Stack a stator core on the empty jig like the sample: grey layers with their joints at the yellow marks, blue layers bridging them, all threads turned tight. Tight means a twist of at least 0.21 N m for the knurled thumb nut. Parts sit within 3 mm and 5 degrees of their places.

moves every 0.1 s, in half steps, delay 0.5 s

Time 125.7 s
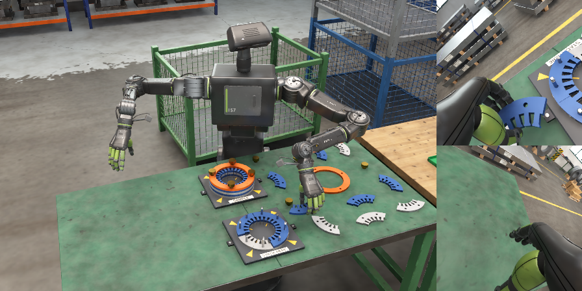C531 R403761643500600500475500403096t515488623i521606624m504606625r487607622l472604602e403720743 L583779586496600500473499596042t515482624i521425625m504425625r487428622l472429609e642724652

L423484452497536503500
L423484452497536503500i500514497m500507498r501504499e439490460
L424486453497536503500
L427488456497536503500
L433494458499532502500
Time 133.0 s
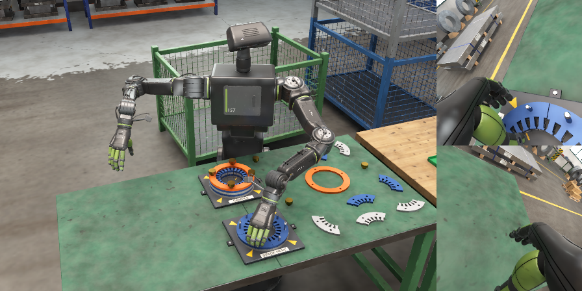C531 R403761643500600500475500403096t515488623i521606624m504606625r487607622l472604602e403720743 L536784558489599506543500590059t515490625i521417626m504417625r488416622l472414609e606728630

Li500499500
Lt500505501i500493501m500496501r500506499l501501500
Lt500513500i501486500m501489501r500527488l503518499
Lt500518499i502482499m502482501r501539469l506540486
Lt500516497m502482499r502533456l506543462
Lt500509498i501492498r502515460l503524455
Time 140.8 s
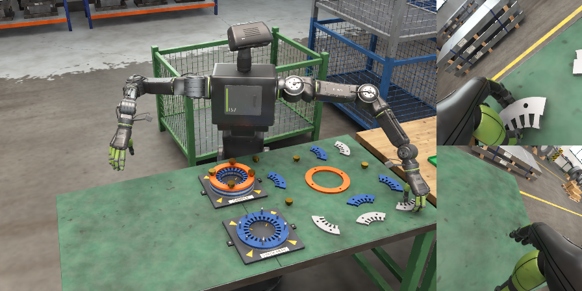C531 R404761643500600500475500403096t515488623i521606624m504606625r487607622l472604602e403720743 L701798614498600499466501594042t515484624i524427625m506427625r490460561l479461555e663712693

L399482460r499499499l500499499
L399482460
L399482460
L399482460r500499499l500499499
L401482462e493516459
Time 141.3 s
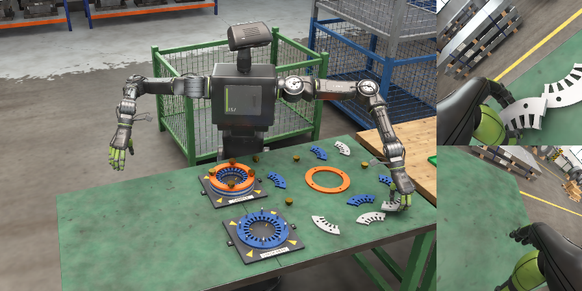C531 R403761643500600500475500403096t515488623i521606624m504606625r487607622l472604602e403720743 L680791606499600499467501594042t515484624i524427625m507427625r491459558l479460552e663708696

L400482463e489514451
L401480462
L400482463
L400482463
L400484463498502499500
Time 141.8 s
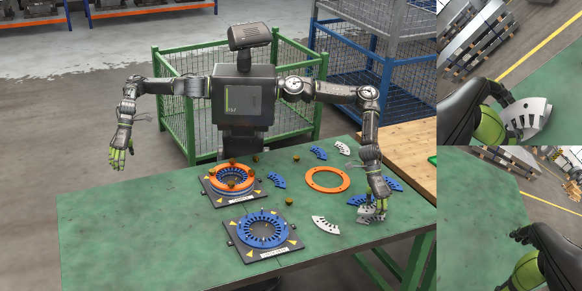C531 R403761643500600500475500403096t515488623i521606624m504606625r487607622l472604602e403720743 L650787594499600499466501594042t515484624i524427625m507427625r490458556l478458551e662713687

L401482462
L400482463
L401482465e451510426
L401482465
L401480465
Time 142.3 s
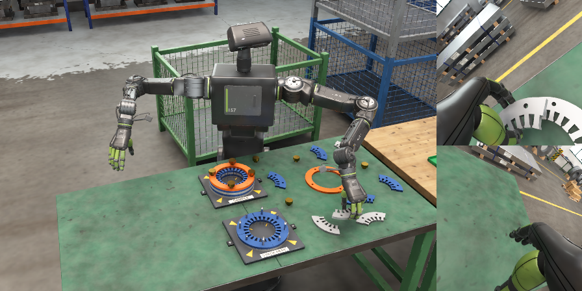C531 R403761643500600500475500403096t515488623i521606624m504606625r487607622l472604602e403720743 L623784584499600499467501594042t515484624i524427625m507427625r490458556l478458551e656719671

L401480465
L401482465
L401482465498500499500
L404480464e418498442
L404480464e414490447
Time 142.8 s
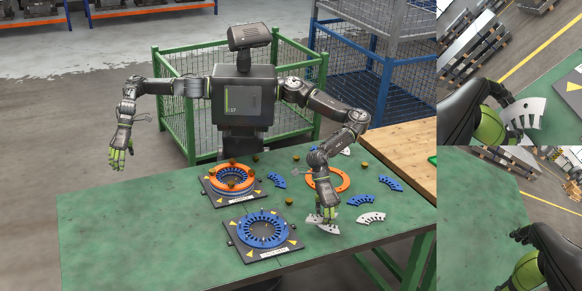C531 R403761643500600500475500403096t515488623i521606624m504606625r487607622l472604602e403720743 L598780574499600499467501594042t515484624i524427625m507427625r490458556l478458551e645722655

L405482466
L407484467
L427498474
L459516486
L485522495
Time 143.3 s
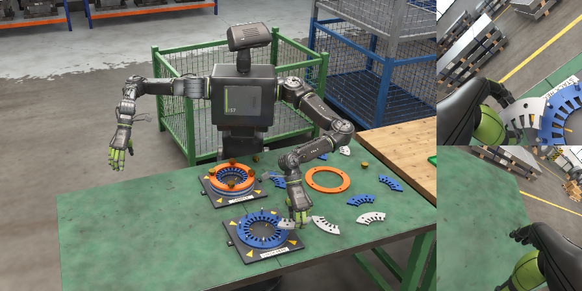C531 R403761643500600500475500403096t515488623i521606624m504606625r487607622l472604602e403720743 L568776562500600499467501594042t515484624i524427625m507427625r490458556l478458551e620724634

L499510502
L503500503
L503496503498500499500
Lt503476495r500499500
hold
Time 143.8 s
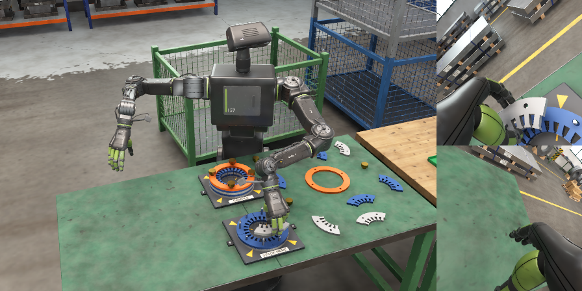C531 R403761643500600500475500403096t515488623i521606624m504606625r487607622l472604602e403720743 L551779556500600499467501594042t515484624i524427625m507427625r490458556l478458551e603725629

hold
hold
L506494502
hold
hold
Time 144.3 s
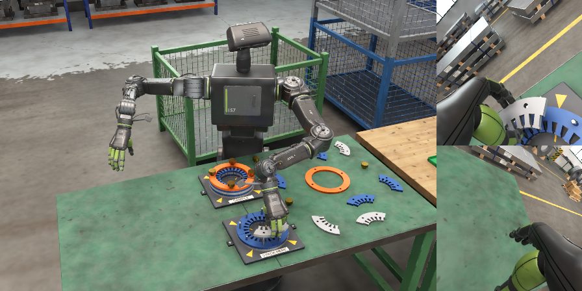C531 R403761643500600500475500403096t515488623i521606624m504606625r487607622l472604602e403720743 L551779556500600498467502594042t516484624i524427625m507427625r490457556l478458551e603726629

hold
L500504503503500503500
L500512503505498504500
L500510503
hold
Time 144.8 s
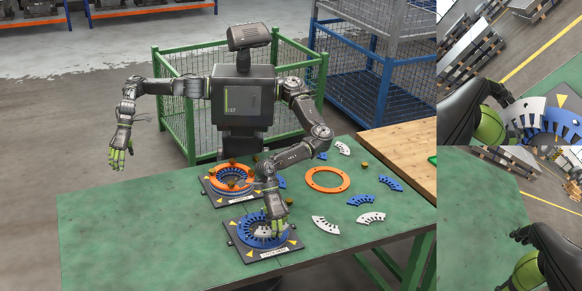C531 R403761643500600500475500403096t515488623i521606624m504606625r487607622l472604602e403720743 L551779556500600498467502594042t516484624i524427625m507427625r490457556l478458551e603726629

hold
hold
L503496503
L502500501t501476495
L502502501
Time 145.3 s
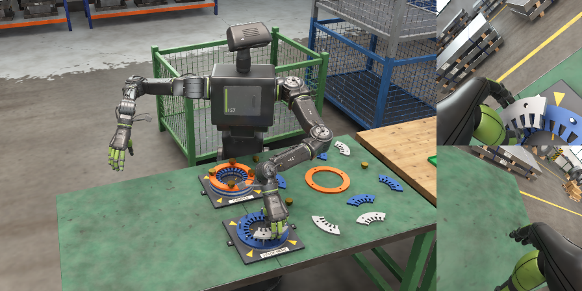C531 R403761643500600500475500403096t515488623i521606624m504606625r487607622l472604602e403720743 L551781556499600500466499594042t516484624i524427625m507427625r490457556l478458551e603727629

L502504501
L503506503
L503506503
L502506501
L502506501
L502506504
L503506503
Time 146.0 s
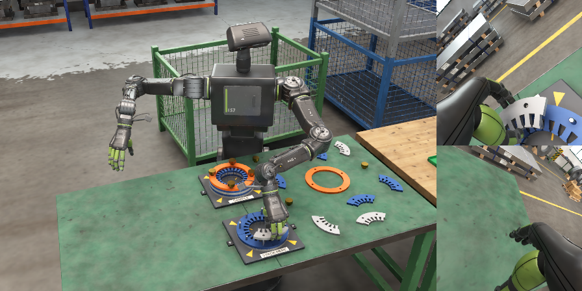C531 R403761643500600500475500403096t515488623i521606624m504606625r487607622l472604602e403720743 L551783556499600500466499594042t516484624i524427625m507427625r490457556l478458551e602728629

L502506501
L502506501
L502506501e496498499
L502506501t500476495e496498499
L502506501e496500499
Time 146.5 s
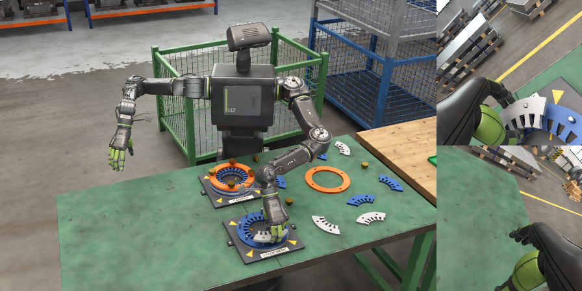C531 R403761643500600500475500403096t515488623i521606624m504606625r487607622l472604602e403720743 L551786556499600500466499594042t516484624i524427625m507427625r490457556l478458551e602729629

L502508504
L503506503500502500500
L502506501
hold
L503498503
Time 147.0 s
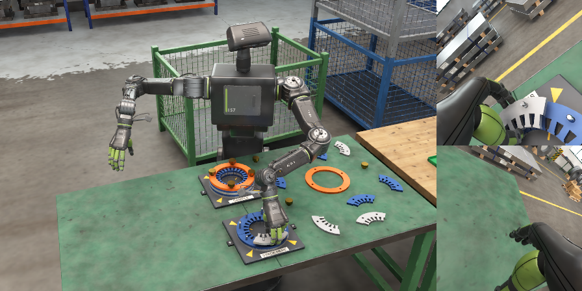C531 R403761643500600500475500403096t515488623i521606624m504606625r487607622l472604602e403720743 L551789556499600500466499594041t516484624i524427625m507427625r490457556l478458551e601730629

hold
hold
L502496501
hold
hold
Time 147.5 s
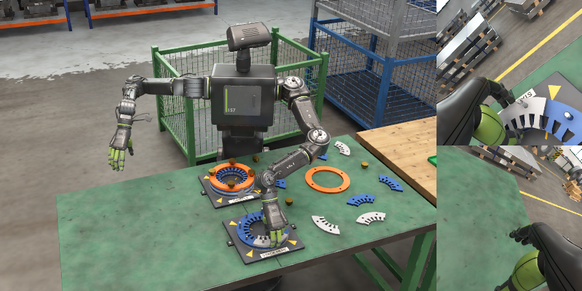C531 R403761643500600500475500403096t515488623i521606624m504606625r487607622l472604602e403720743 L551791556499600501466499594041t515484624i524427625m507427626r490457556l478458551e601731629

L503496503t500487498i499506499m500506498
Lt501500500i500501500m500501500
Lt500502500i500498500m500498500
Lt500504500i500496500m500496500
Lt499507500i500490500m500489500r500501502l500501501
L502498501m500491500r500502504l501503503
Lt500501500i500495500r500501503l500501504
Lm500499500r500501506l500501503
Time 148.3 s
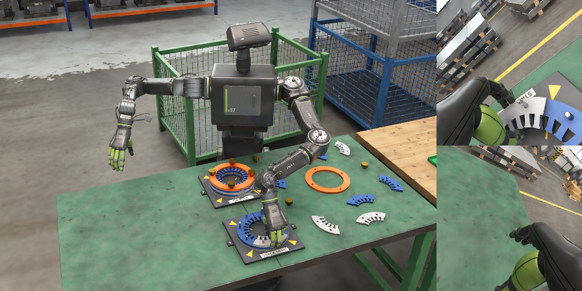C531 R403761643500600500475500403096t515488623i521606624m504606625r487607622l472604602e403720743 L551791556499600500466499594045t516486624i524426626m507426626r490457556l478458551e601731630

Ll501501505
Lr500501505l501501504
L503482503r500500502l501500503
L506458505r500500502
L521442510l500500501
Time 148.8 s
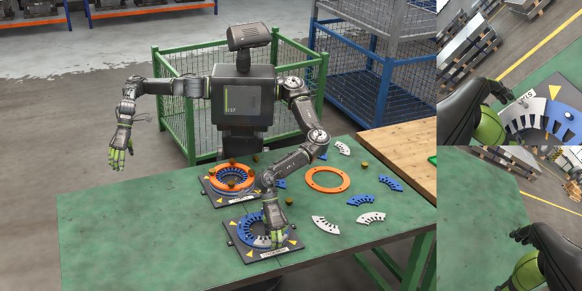C531 R403761643500600500475500403096t515488623i521606624m504606625r487607622l472604602e403720743 L551791556499600501466499594059t515491624i524417626m507416626r490459561l478460555e601731629

L547440519
L570454529
L588482536e584486531
L595502540
L598508540
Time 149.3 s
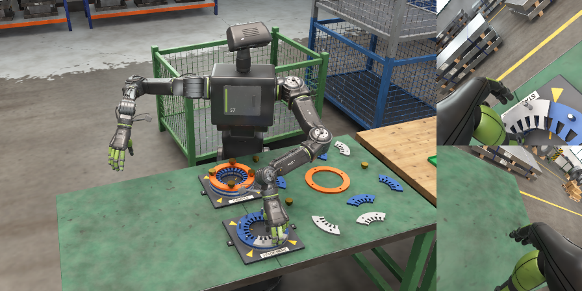C531 R403761643500600500475500403096t515488623i521606624m504606625r487607622l472604602e403720743 L553784557499600500467499594059t515490624i524417626m507416626r490460566l479461559e604728629

L597510541
L595510540500502500500
L596508538
L598508540e567484563
L598510540e563482568
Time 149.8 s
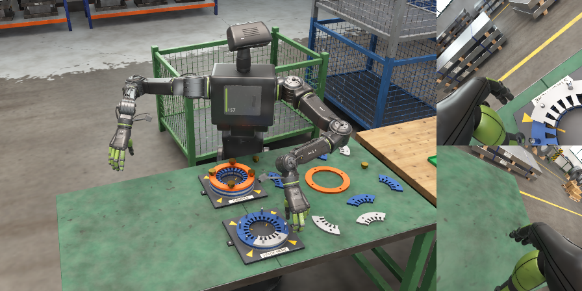C531 R403761643500600500475500403096t515488623i521606624m504606625r487607622l472604602e403720743 L576779566499600500467500594059t515490624i524417626m507416626r490460566l479461559e627725639

L598510540500502500500e558482571
L597510541
L597508541
L597508541
L597510541500502500500
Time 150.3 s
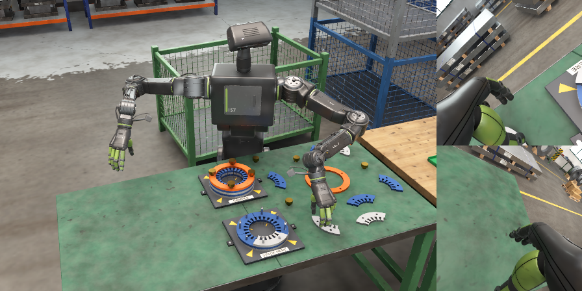C531 R403761643500600500475500403096t515488623i521606624m504606625r487607622l472604602e403720743 L602782577499600499467501595059t515490624i524417626m507416626r490460566l479461559e647722657

L597510541
L598508540
L594510539
L589514538
L570520529
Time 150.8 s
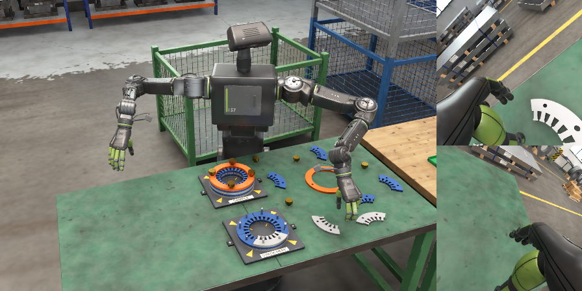C531 R403761643500600500475500403096t515488623i521606624m504606625r487607622l472604602e403720743 L626784587499600499469501595059t515490624i524417626m507416626r490460566l479461559e657718673

L539530516
L515528505
L502514501501502498500
hold
hold
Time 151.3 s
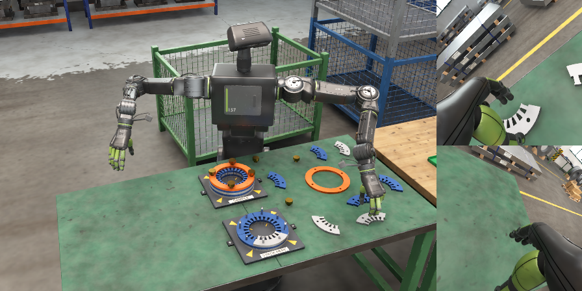C531 R403761643500600499475499403096t515488623i521606624m504606625r487607622l472604602e403720743 L653788598499600499469501595059t515490624i524417626m507416626r490460566l479461559e663712690

hold
L500498500
hold
L498498499
hold
L498498499
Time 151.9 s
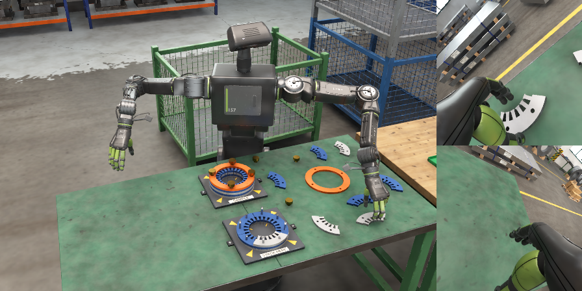C531 R403761643500600499475500403096t515488623i521606624m504606625r487607622l472604602e403720743 L655792599500600499470501595059t515490624i524417626m507416626r490460566l479461559e663712690

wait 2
L502516501499494502500
L503532503499488504500
L500534503
L500528500
L500518500
L499510502
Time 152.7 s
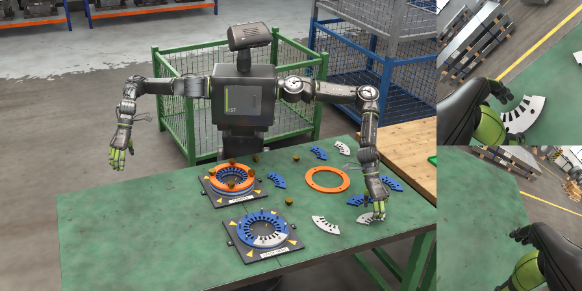C531 R403761643500600500475500403096t515488623i521606624m504606625r487607622l472604602e403720743 L655792599500600499469501595059t515490624i524417626m507416626r490460566l479461559e662713689

L499508502
Lm500501499
Lt501494500i500506500m500507499
Lt501488500i500512500m500512500
Li500512500m500512500
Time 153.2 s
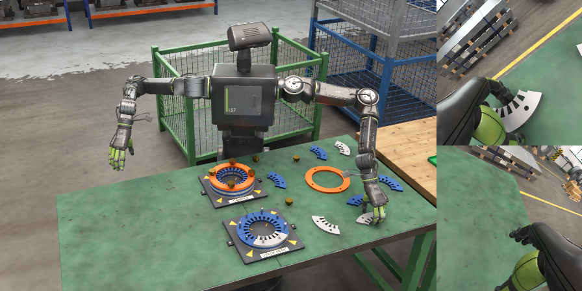C531 R403761643500600500475500403096t515488623i521606624m504606625r487607622l472604602e403720743 L655800599498600499465501594059t515490624i524417626m507416626r490460566l479461559e662715687

Lt501488500i500499500m500498500
Lt501499500i500501500m500501500
L503508500t501491499i499507499m499505499r500500498l500500499
Lt502483497i499512498m499511497r500500497l500500497
Lt502475495i499512497m499511496r500500497l501500497
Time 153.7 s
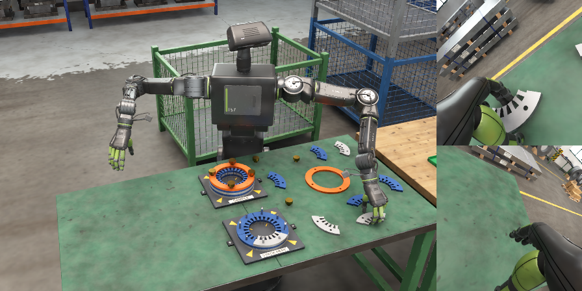C531 R403761643500600499475499403096t515488623i521606624m504606625r487607622l472604602e403720743 L655800599498600499465500594048t514488624i524424626m507425625r490460566l479461559e662715687

L503504500t502476496i499510498m500509498r500500497l501499497
L503492500t503474496i499511498m500510498r500500497
L498478499498498499500r500500497l500500498
L474464496t502475495m499511496r500500497l500500498
L442458497
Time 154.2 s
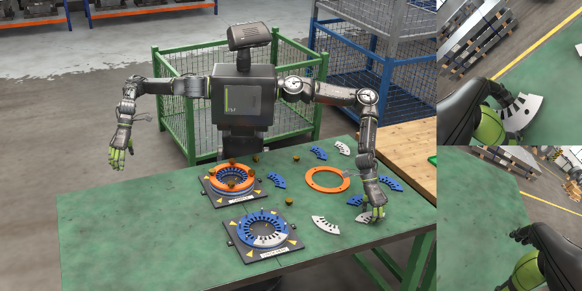C531 R403761643500600499475499403096t515488623i521606624m504606625r487607622l472604602e403720743 L655800599498600499465500594044t514487624i524428625m506428625r490460564l479461557e662715687

L413460496i498513497r500499497l500499498
L396468492
L390476492e489512458
L392478494500502500500i499513497r499499499l500499499
L393476492
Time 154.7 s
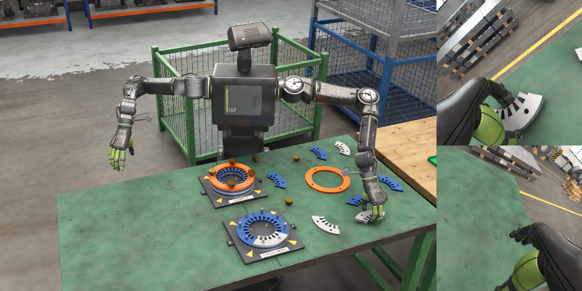C531 R404761643500600500475500403096t515488623i521606624m504606625r487607622l472604602e403720743 L651795599498600499464500593043t514485625i524427626m506427626r490460560l479460554e662714688

L392478494500500500500
L392476494t501476495r500499499
L390478495
L390476495e454520425
L393476495498502499500e446516424
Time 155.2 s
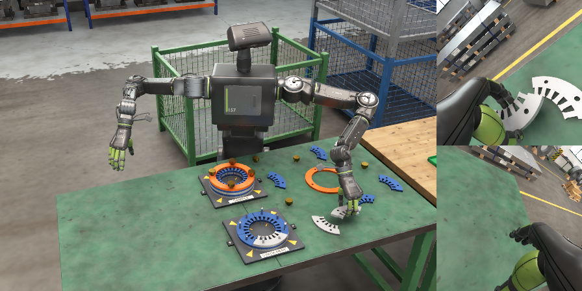C531 R403761643500600500475500403096t515488623i521606624m504606625r487607622l472604602e403720743 L623789597499600499465501594043t514485625i523427626m506427625r490458557l478459552e659718677

L393476495e438518425
L392478496e429518426
L393478495e421518429
L393478495e417512434
L393476495e409506437
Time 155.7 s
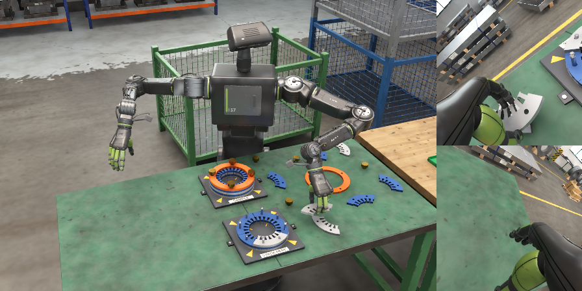C531 R403761643500600500475500403096t515488623i521606624m504606625r487607622l472604602e403720743 L593783595499600499465501594043t514485624i523427626m506427625r490458556l478458551e647724658

L395476496e405504444
L398478499e403504453
L406482498e408500463
L436504497498502499500
L469522499
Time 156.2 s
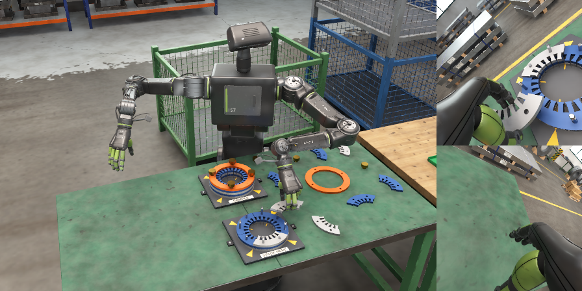C531 R403761643500600500475500403096t515488623i521606624m504606625r487607622l472604602e403720743 L566779593499600499465501594043t514485624i523427626m506427625r490457556l478458551e630728642

L493520502
hold
hold
hold
hold
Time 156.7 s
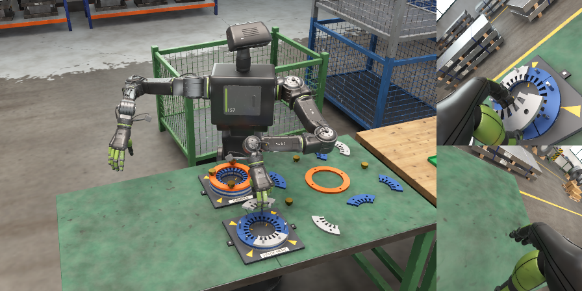C531 R403761643500600500475500403096t515488623i521606624m504606625r487607622l472604602e403720743 L539777592500600499466502594043t514485624i523427626m506427625r490457556l478458551e605730631

hold
hold
L503494503
hold
hold
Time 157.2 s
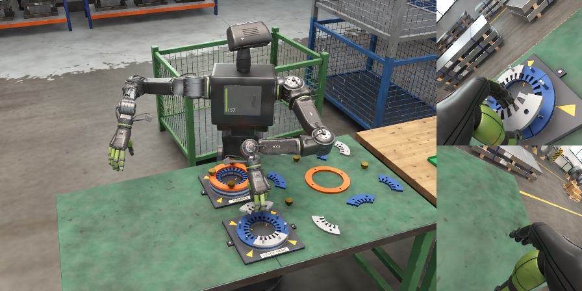C531 R403761643500600500475500403096t515488623i521606624m504606625r487607622l472604602e403720743 L538779592500600498466502594043t514485624i523427626m506427625r490457556l478458551e605731631

hold
L497506500503492500500
L496512499506486500500
L496508502
L499500502
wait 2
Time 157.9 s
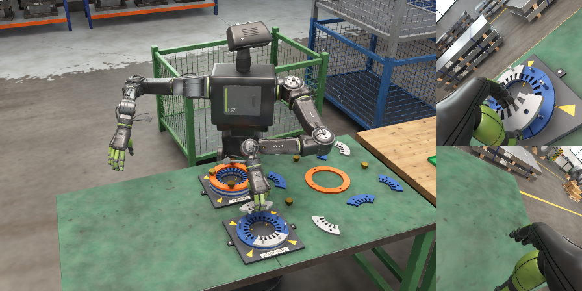C531 R403761643500600500475500403096t515488623i521606624m504606625r487607622l472604602e403720743 L538779592500600499464501593043t514485624i523427626m506427625r490457556l478458551e604731631

hold
hold
L502498501
L502500501
L502502501500498500500
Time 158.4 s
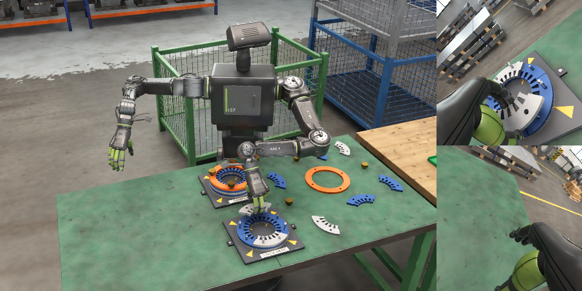C531 R403761643500600500475500403096t515488623i521606624m504606625r487607622l472604602e403720743 L537781592500600501460499592043t514485624i523427626m506427625r490457556l478458551e602732630

L502504501
L502506501
L502506501
L503506503
L503506503
L502506501
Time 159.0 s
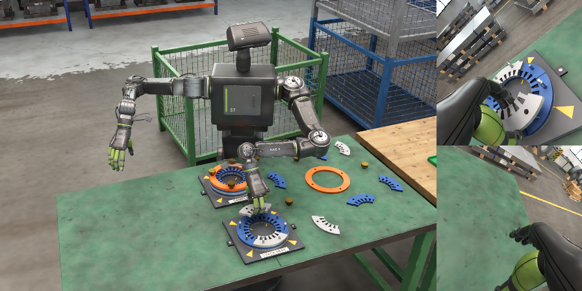C531 R403761643500600500475500403096t515488623i521606624m504606625r487607622l472604602e403720743 L537782591500600501460499591043t514485624i523427626m506427625r490457556l478458551e602733630

L502506501t500476495m500512496
L502506501
L502506501
L502506501
L503508503
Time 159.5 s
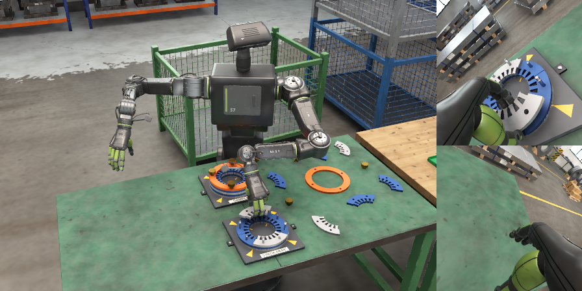C531 R403761643500600500475500403096t515488623i521606624m504606625r487607622l472604602e403720743 L537785591500600501460499591043t514485624i523427626m506427625r490457556l478458551e602735631

L503508503
L502506501t503475495
L502506501
L502506501e497498497
L502504501
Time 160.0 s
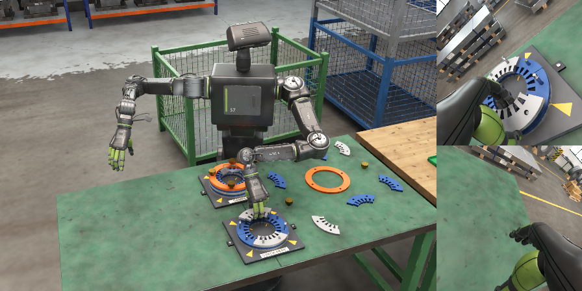C531 R403761643500600500475500403096t515488623i521606624m504606625r487607622l472604602e403720743 L537788591500600501460499591043t512485624i523428626m506427625r490457556l478458551e602736632

hold
hold
L502496501500502500500
hold
hold
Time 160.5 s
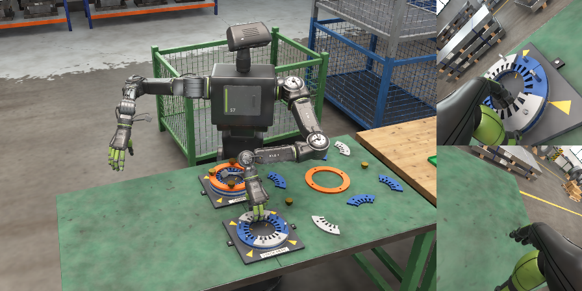C531 R403761643500600500475500403096t515488623i521606624m504606625r487607622l472604602e403720743 L537791591501600501460499591043t513485624i523428625m506427625r490457556l478458551e601737632

L503498503t501488498i500506499m500506498
L503496503t499500500i500501500m500501500
Lt500502500i500498500m500498500
Lt500504500i500496500m500496500
Lt501507500i500489500m500490500r500501502l500501501
L502498501t501505500i500491500r500503503l500501504
Lt502500500r500501506l500501503
Li500499500m500499500r500501504l501501505
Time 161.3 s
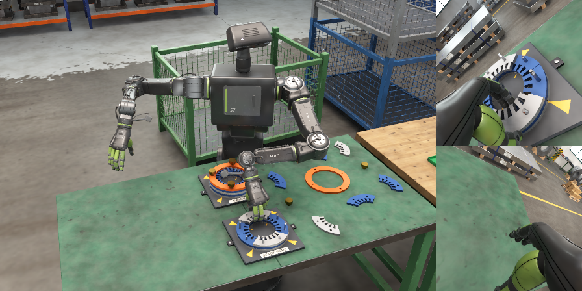C531 R403761643500600500475500403096t515488623i521606624m504606625r487607622l472604602e403720743 L537791591501600501460499592045t513487624i524427626m507426626r490457556l478458551e602737632

Ll501501504
Lt500498500r500500502l501501504
L503482503t500499500r500500502l500500502
L506456502500502500500r500500502l500500501
L521442500500510500500r500500502
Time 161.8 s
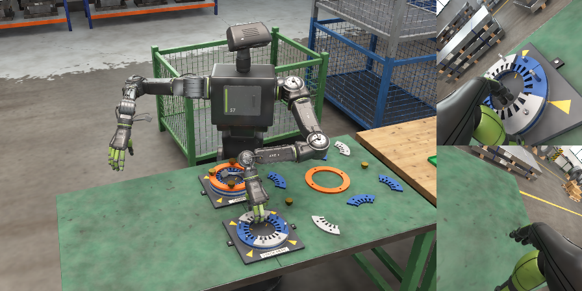C531 R403761643500600500475500403096t515488623i521606624m504606625r487607622l472604602e403720743 L537791591501600501460499592061t514493624i524416626m507417626r490460560l478460554e602737632

L545444500500522500500r500500502
L562458498500530500500e581464517
L571482498500534500500
L571500498502536501500
L571508498502538501500
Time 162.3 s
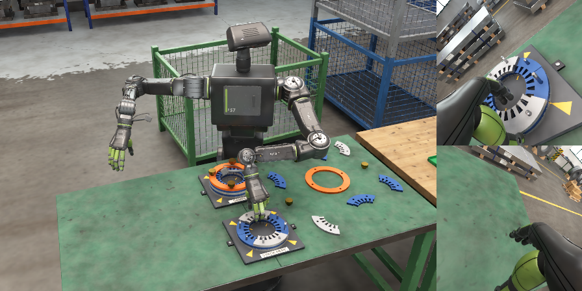C531 R403761643500600500475500403096t515488623i521606624m504606625r487607622l472604602e403720743 L538787591501600501461499592059t515490624i524416626m507417626r490460564l479461559e602735631

L571510498500538500500
L571510498500536500500
L571508498499536502500
L572508496499536502500
L572510496502536501500
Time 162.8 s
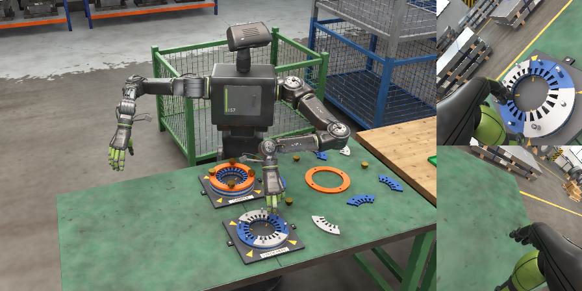C531 R403761643500600500475500403096t515488623i521606624m504606625r487607622l472604602e403720743 L555779590500600501492499600059t515490624i524416626m507417626r490460566l479461559e628727640

L571512498502538501500e542476547
L572510496500538500500e536472541
L571508495498536499500e530480539
L569508496500536500500
L571508498500536500500
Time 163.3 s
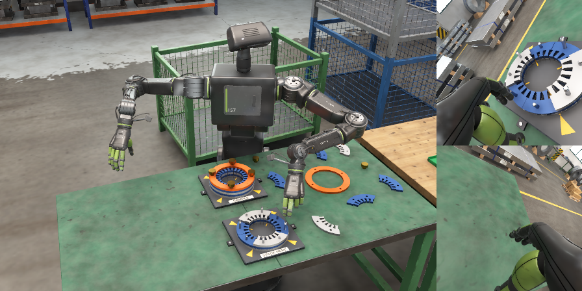C531 R403761643500600500475500403096t515488623i521606624m504606625r487607622l472604602e403720743 L572781589500600500523500597059t515490624i524416626m507417626r490460566l479461559e643724653

L572510496500536500500
L569514496500538500500
L555522497498532499500
L533530499497520500500
L513528501
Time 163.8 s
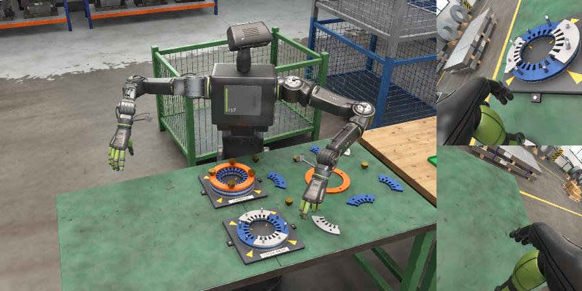C531 R403761643500600500475500403096t515488623i521606624m504606625r487607622l472604602e403720743 L593785588499600501558500581059t515490624i524416626m507417626r490460566l479461559e653718665

L503512503500502500500
hold
L500498503
hold
L500508500
